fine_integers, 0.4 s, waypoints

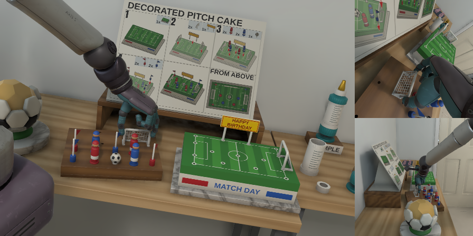R 607 -24 72, 0 0 -100, 48 -88 0, 45, tips 15 5 124, 15 87 125, 7 44 73, -10 40 65, -21 39 58. Camera -269 -376 540, 88 25 -40, 34 -93 15
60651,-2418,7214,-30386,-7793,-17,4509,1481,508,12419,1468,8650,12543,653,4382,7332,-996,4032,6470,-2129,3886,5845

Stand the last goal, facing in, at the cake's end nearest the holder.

60719,-2418,8841,-30393,-7793,-17,2933,1600,1806,12420,1563,7435,12544,653,4383,6904,-993,4026,6041,-2017,3988,5419
